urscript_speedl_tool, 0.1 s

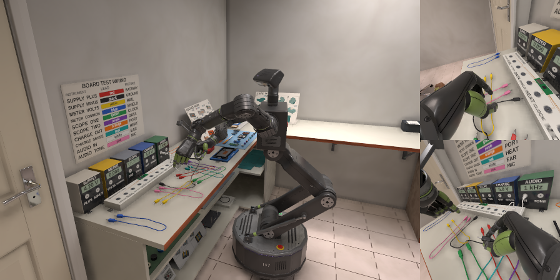R -80 576 1393, -17 59 -79, -98 -9 15, 2, tips 15 34 124, 16 56 125, 6 45 64, -10 43 57, -22 41 52. L -183 537 1231, -40 91 11, 29 2 96, 10, tips 15 -29 125, 15 -65 126, 7 -43 74, -10 -40 66, -21 -39 59. Base. Camera 665, -1 32 95, 100 2 0

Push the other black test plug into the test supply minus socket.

speedl(in_tool([0.007, 0.028, 0.005, 0.08, 0.02, -0.02]), a=5) # right
rq_move(255) # right
set_thumb([0.000, 0.000, 0.000]) # right
set_index([0.000, 0.000, 0.000]) # right
set_middle([0.000, 0.000, 0.000]) # right
set_ring([0.000, 0.000, 0.000]) # right
set_little([0.000, 0.000, 0.000]) # right
speedl(in_tool([0.059, -0.076, 0.173, -0.32, 0.02, 0.66]), a=5) # left
rq_move(228) # left
set_thumb([0.000, 0.000, 0.000]) # left
set_index([0.000, 0.000, 0.000]) # left
set_middle([0.000, 0.000, 0.000]) # left
set_ring([0.000, 0.000, 0.000]) # left
set_little([0.000, 0.000, 0.000]) # left
set_base([0.000, 0.000, 0.00])
